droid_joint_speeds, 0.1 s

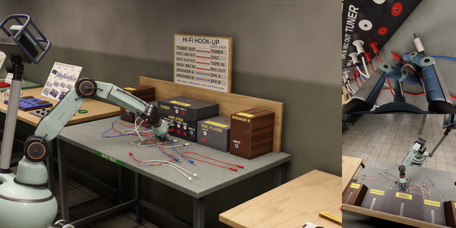R joints 27 24 86 64 39 93, 664 -188 19, 68 21 -70, -67 -21 -71, 28, tips 0 28 103, 16 10 146, -17 9 146. Torso joints 44. Base. Camera -935 -1950 745, 66 71 -24, 73 -68 0

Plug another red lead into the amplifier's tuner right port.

[0.00, 0.00, 0.00, 0.00, 0.00, 0.00, 0.77, 0.000, 0.000, 0.000, 0.000, 0.000, 0.000, 0.000, 0.000, 0.000, 0.000, 0.000, 0.000, 0.00]
